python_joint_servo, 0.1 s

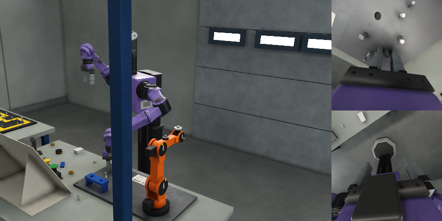R joints 151 40 70 114 -3 -114 105, 341 -111 440, 0 0 -100, 0 -100 0, 94. L joints 92 71 62 94 -70 -75 -89, 479 420 36, 0 0 -100, 73 -68 1, 25. Torso joints 746. Base. Camera 1290 1849 925, -61 -73 -31, -77 64 3
right.servo_j([2.641, 0.695, 1.222, 1.993, -0.045, -1.990, 1.829])
right.gripper.move(0.094)
left.servo_j([1.606, 1.237, 1.081, 1.638, -1.223, -1.307, -1.555])
left.gripper.move(0.025)
torso.move(0.746)
base.move(0.000, 0.000, 0.000)

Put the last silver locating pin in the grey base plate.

right.servo_j([2.642, 0.697, 1.222, 1.995, -0.044, -1.990, 1.830])
left.servo_j([1.661, 1.268, 1.088, 1.676, -1.193, -1.380, -1.528])
